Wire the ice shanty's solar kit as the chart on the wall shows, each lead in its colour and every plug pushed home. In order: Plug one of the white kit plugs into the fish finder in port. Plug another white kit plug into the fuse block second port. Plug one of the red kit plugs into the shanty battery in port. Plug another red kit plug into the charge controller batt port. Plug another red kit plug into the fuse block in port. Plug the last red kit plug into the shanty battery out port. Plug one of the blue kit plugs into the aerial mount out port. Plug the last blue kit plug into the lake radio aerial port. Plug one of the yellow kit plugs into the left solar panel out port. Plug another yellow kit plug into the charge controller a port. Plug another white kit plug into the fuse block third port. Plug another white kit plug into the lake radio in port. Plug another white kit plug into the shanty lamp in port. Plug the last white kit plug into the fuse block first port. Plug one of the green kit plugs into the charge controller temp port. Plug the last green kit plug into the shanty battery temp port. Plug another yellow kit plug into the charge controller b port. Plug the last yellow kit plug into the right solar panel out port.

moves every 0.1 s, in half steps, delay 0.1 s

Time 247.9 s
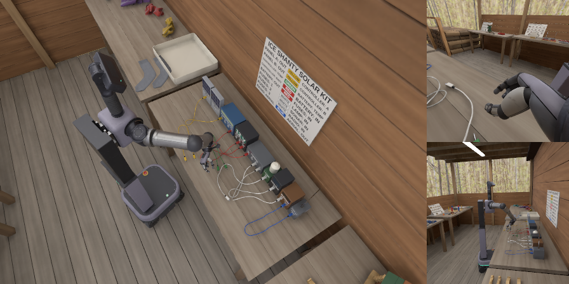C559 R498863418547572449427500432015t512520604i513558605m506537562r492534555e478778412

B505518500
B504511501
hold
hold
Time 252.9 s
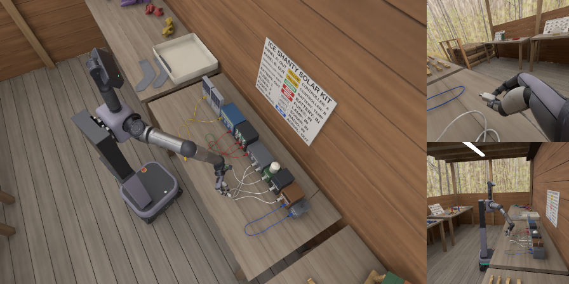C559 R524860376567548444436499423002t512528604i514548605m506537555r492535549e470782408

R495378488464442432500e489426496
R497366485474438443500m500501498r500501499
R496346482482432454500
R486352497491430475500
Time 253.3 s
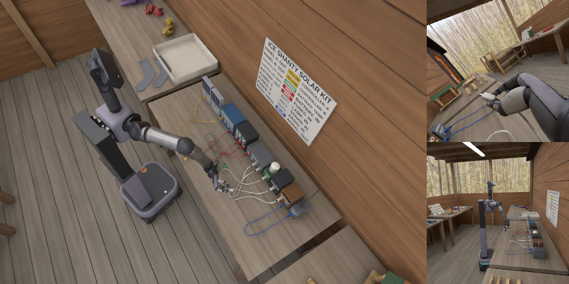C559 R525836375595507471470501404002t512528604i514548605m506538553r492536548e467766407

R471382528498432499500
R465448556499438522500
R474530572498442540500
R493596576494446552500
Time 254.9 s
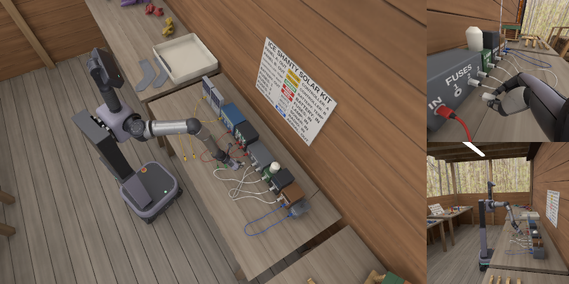C559 R551870430562571534549499413002t512528604i514548605m506538552r492536547e475775437

R537510536
hold
hold
hold
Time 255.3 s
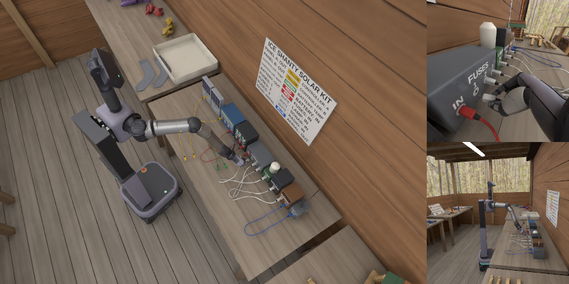C559 R557872436560572534549500413002t510529603i514548605m506538552r492536547e475782445

hold
hold
hold
hold
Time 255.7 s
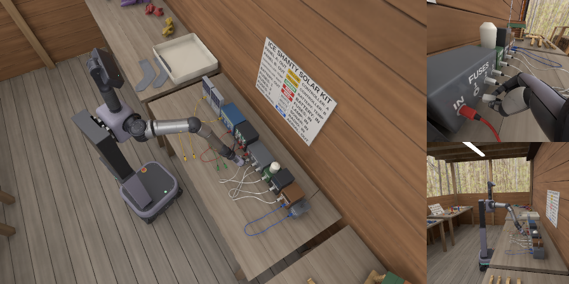C559 R558872436560572534550500413002t509529603i514548605m506538552r492536547e475782445

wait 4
R498496499
hold
hold
hold
R497496501501512498500
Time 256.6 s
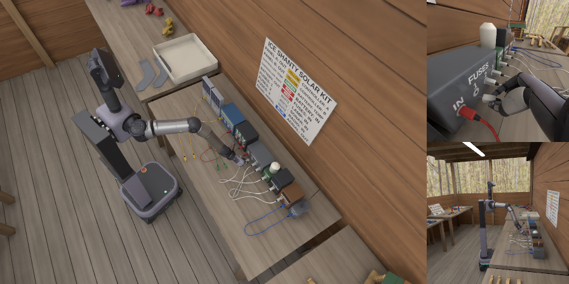C559 R558872436560572534549500413002t509529603i514548605m506538552r492536547e475782445

R498494504502524496500
R500494504503534495500
R499494506503536495500
R499496506502526496500
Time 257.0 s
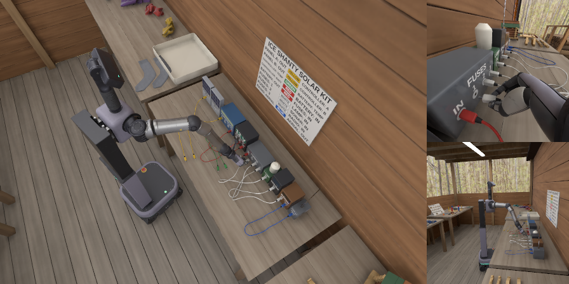C559 R558872436565571529541500409002t509529603i514548605m506538552r492536547e474783449

R502496505
R504498505
R508498507
R508498507501502498500
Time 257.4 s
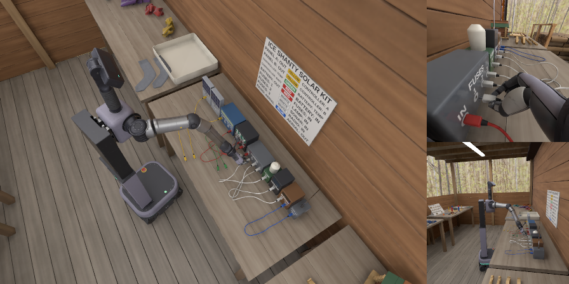C559 R559871436568570522530501405002t509529603i514548605m506538552r492536547e473785453

R508496507
hold
R503496504
hold
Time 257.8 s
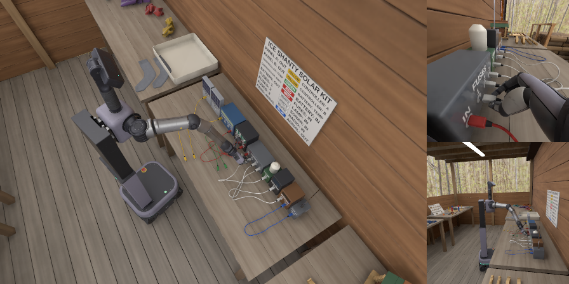C559 R560871437569569522529501404002t509529603i514548605m506538552r492536547e473786453

hold
hold
R503500506
R508500511
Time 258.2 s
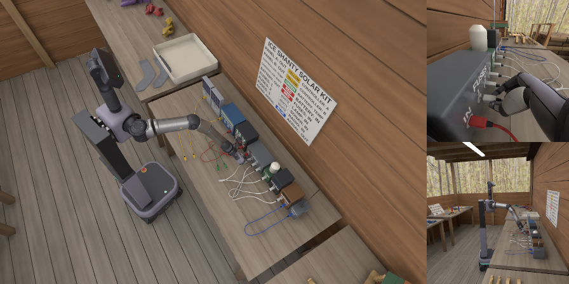C559 R560871437569569522529501404002t508529603i514548605m506538552r492536547e473786453

R513500514
R515498515
R515498518
R515498518500498500500
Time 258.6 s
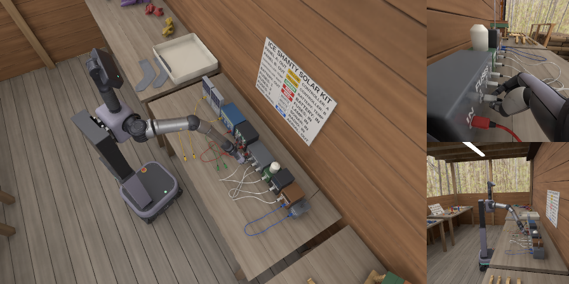C559 R561871438569569521529501404001t507530603i514548605m506538552r492536547e473788452

R515498518
R513500514
R511498513
hold
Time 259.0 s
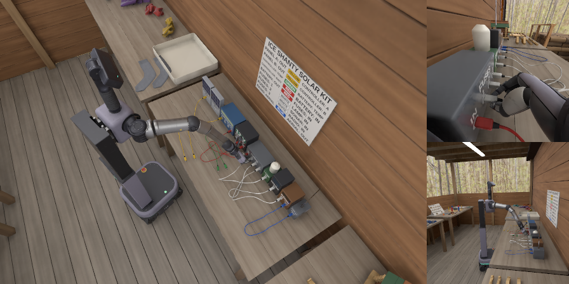C559 R563871438569569521529500404001t506530603i514549605m506538552r492536547e473789452

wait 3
R508500514
hold
R508502514
hold
R503500511
R497500505
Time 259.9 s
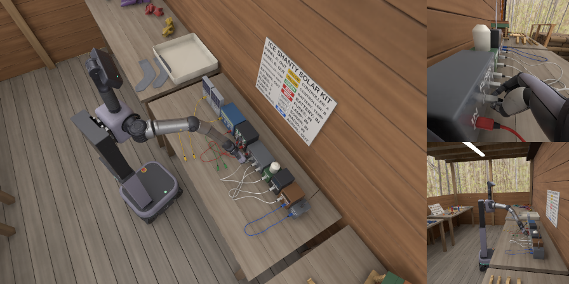C559 R563871438569569521529500404000t505530602i514549605m506538552r492536547e473790452

R495500502
R491500500t509524490
Rt508517494i503480491m500500502r500500501
R493498501t506504499i500495497m500499506r500499504
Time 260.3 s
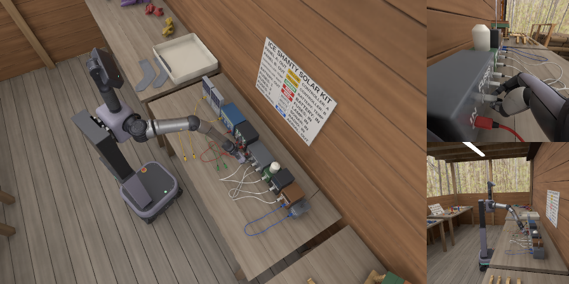C559 R562871438569569522529501404001t507530603i514549605m506538552r492536547e473788452

Rt505494502i498507500
Rt505493501i498508500m500499507r500498506
Rt505493501i499508500m500499504r500499505
Rt502496500i500504500
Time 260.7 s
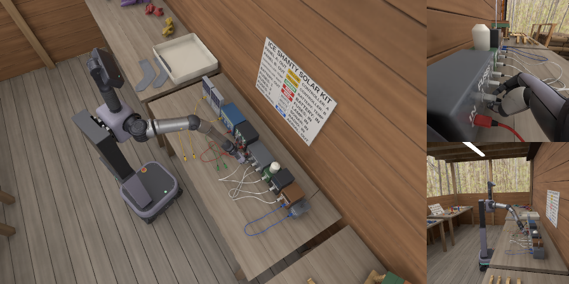C559 R562872438569569522530501405008t511525604i513554605m506537559r492534552e473788453

Rt500499500i500501500m499500502
Ri500499500
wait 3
R496492498t500498500i500501500e500500509
R483472493500502500500e498466512
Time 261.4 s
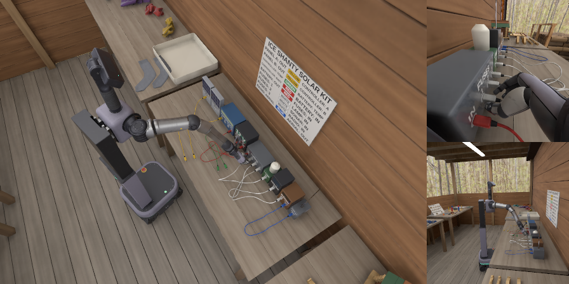C559 R562871438569569522530501405012t513522604i513557605m505536562r492534555e473788452

R465450490500506500500
R430442494498530499500
R401450503500558500500
R379468516499584502500
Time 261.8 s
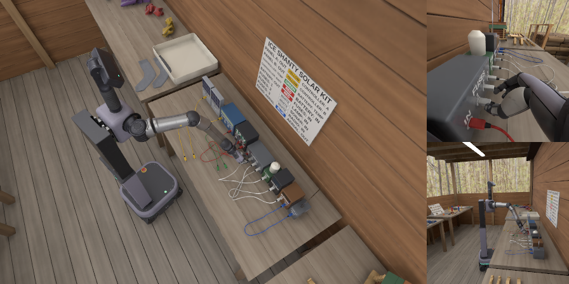C559 R556865437571569516522501402015t513520604i513558605m505536562r492534555e472776457

R371488527500600504500
R368500533500608509500
R368508537501610510500
R366516536502606508500
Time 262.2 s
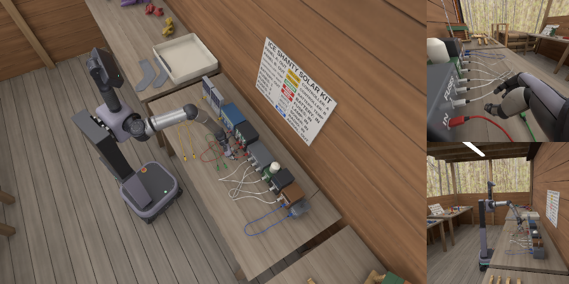C559 R537862439569569479470501405015t513520604i513558605m505536562r492534555e470774460

R373528533502600508500
R405542514502578505500
R446552495500554504500
R476542485501530503500
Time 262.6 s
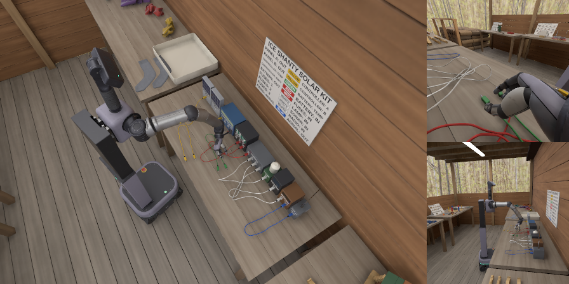C559 R518867442549571450428500431015t513520604i513558605m505536562r492534555e471783461

R491526488
hold
hold
hold
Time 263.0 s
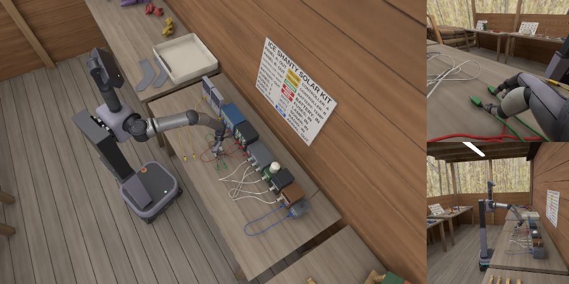C559 R517872441543572446422500438015t513520604i513558605m505536562r492534555e471787460

hold
hold
R501520507t500503500i500498500
R501542514t500507499i500494499m500500499r500500499
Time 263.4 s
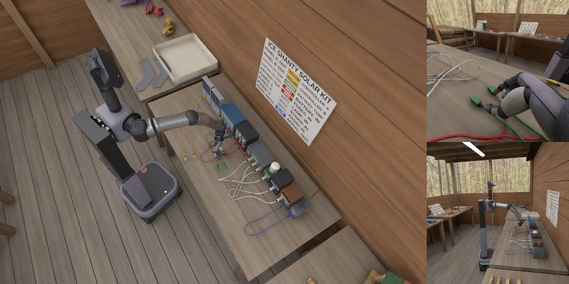C559 R517872441543572446422500438014t513520604i513558605m505536562r492534555e471788460

R501556514t500502500i500498500m501500500r500499500
R500556509t500507499i500494499m500500499r500500499
R498538504t500501500i500499500m500501500r500500501
R497520501t501506499i501494499m500500498r500501499
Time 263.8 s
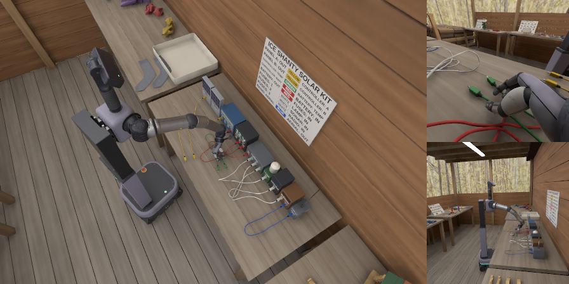C559 R517881442543572445422500438006t513526604i513553605m505536562r492534555e469799461

Rt500502501i500498501m500500501r500500501
Ri500498501
Rt500502501i500498501
Rt499504500i500495500
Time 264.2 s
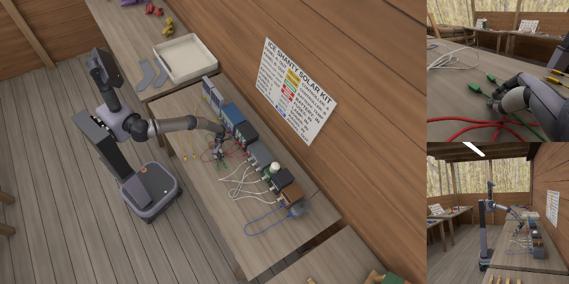C559 R517882443543572446422500438002t514529605i513551606m505536562r492534556e468800461

Rt499505500i500494500
R498500499t499505500i501494500
Rt499505500i501493499
Rt499507500i501492498
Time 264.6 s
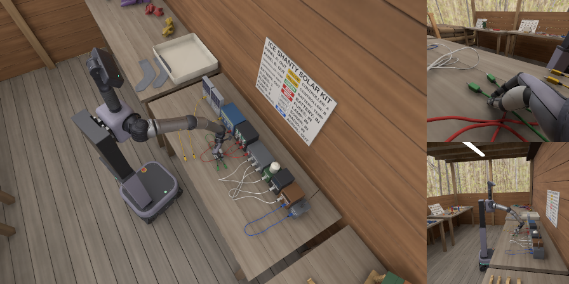C559 R517882443543572446422500438000t514532605i514546606m505536562r492534556e468800461

Rt499508499
R498502499t499508497i501492497
Rt500515495i503484494m500500498r500500498
Rt501520493i504480492m500500497
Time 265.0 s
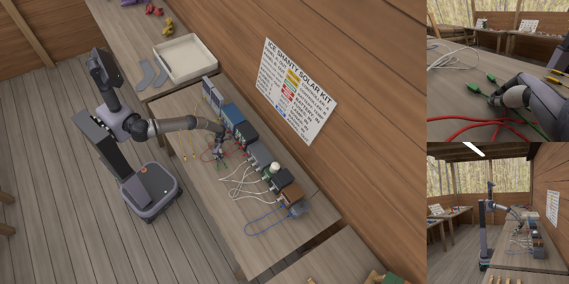C559 R517881443543572446422500438000t514532606i514545606m505536562r492534555e468800461

Ri504480492r500500497
R497500501m500500497
R487494516m500500497r500500498
R477488533r500500498
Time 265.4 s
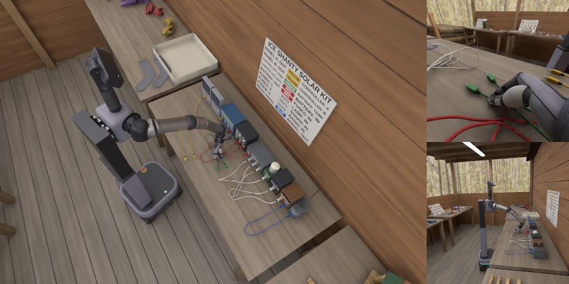C559 R517881443543572446422500438000t514533606i514545606m505536559r492534553e468800461

R471494548m500500497r500500498
R470502550i504480492r500500498
R475508537t500513495i502486495m501500500r500501500
Rt499500498i500500499m500500504r500500503
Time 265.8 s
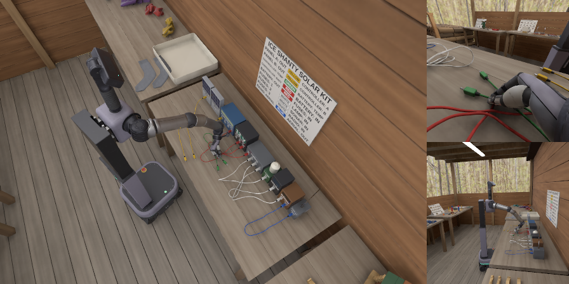C559 R513881450543572446422500438000t513534606i514545606m505536555r492534550e467799464

R493502508t499491499i499508500m500500505r500500505
Rt499491498i499513500m499500505
Rt498491499i499514499
Rt498493499i499511498m500500502
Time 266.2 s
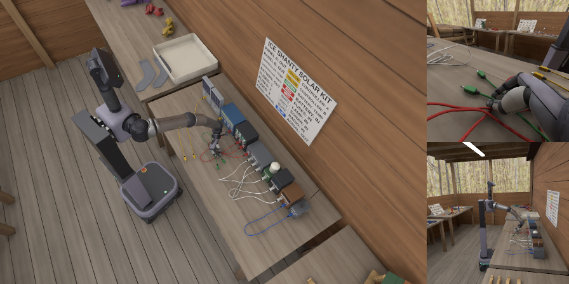C559 R512882451543572446422500438003t514527604i514549605m505536561r492534555e466800466

Rt498494499i498510499
R496496498t498490499i498513499
R496474498t498491500i499511500
R496450498500498500500t499496501i500509501e509434505
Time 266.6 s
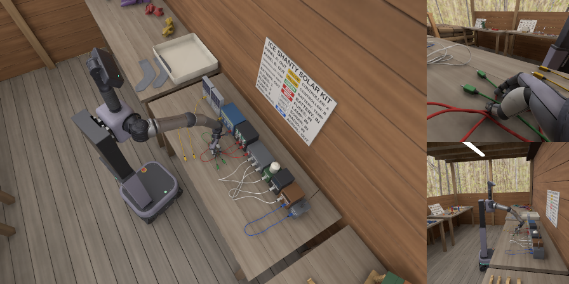C559 R512881451543572446422500438018t512519603i512562603m505536562r492534555e467799466

R490430497501496498500t501507500i501495501m500500499r500500499
R482426495500494500500t502515499i502486500m500500497r500500497
R482444495498494499500t501501501i500499502m500500501r500500501
Rt500496501i500502501m500500501
